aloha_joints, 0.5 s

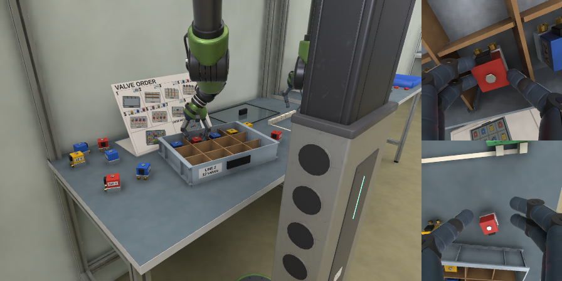R joints 65 -10 108 36 -81 115, 288 -510 151, 0 0 -100, -100 0 0, 44, tips 0 -31 146, 12 30 147, -12 30 147. L joints -46 23 52 -40 -81 -74, 477 -94 56, 1 -3 -100, 64 77 -1, 34, tips 0 26 145, 12 -28 146, -12 -24 146. Torso joints 816. Base. Camera -319 583 512, 66 -63 -41, -69 -73 1
[-0.807, 0.402, 0.901, -0.694, -1.413, -1.292, 0.27, 0.000, 0.026, 0.145, 0.012, -0.028, 0.146, -0.012, -0.024, 0.146, 1.129, -0.168, 1.887, 0.628, -1.411, 2.008, 0.35, 0.000, -0.031, 0.146, 0.012, 0.030, 0.147, -0.012, 0.030, 0.147, 0.816, 0.000, 0.000, 0.000]

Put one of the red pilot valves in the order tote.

[-0.807, 0.397, 0.905, -0.695, -1.412, -1.291, 0.15, 0.000, 0.010, 0.140, 0.012, -0.017, 0.143, -0.012, -0.009, 0.142, 1.129, -0.168, 1.887, 0.628, -1.411, 2.008, 0.34, 0.000, -0.030, 0.146, 0.012, 0.030, 0.147, -0.012, 0.029, 0.147, 0.816, 0.000, 0.000, 0.000]
